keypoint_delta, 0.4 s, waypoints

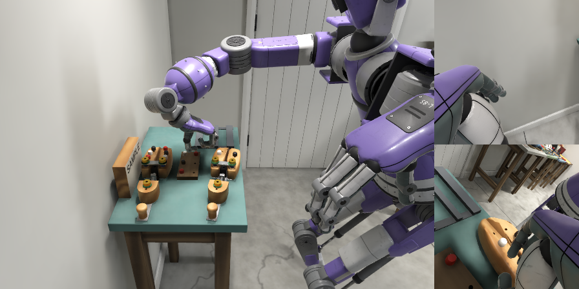R -46 502 783, 4 100 2, 94 -4 34, 13, tips 17 27 106, 17 66 108, 7 44 74, -10 40 66. L 172 242 266, 0 100 0, 99 0 17, 96, tips 15 12 123, 21 -106 124, 4 -106 125, -13 -107 122. Base. Camera 573, 0 52 85, 100 0 0

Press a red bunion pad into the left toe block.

R478529559504501493502499515t500500500i500501500m500500500r500500500 L500499500499501501499501502 B500500500
